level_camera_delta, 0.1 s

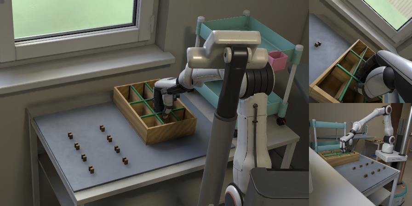R 131 1125 1666, -1 100 5, -51 -4 86, 3, tips 21 53 177, 34 78 178, 9 76 179, -14 61 79, -31 59 72. Base. Camera 1945, 5 54 84, 100 -9 0

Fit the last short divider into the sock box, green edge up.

R500501500500500500502t500499500i500502500m500502500r500500500l501500501 B500500500
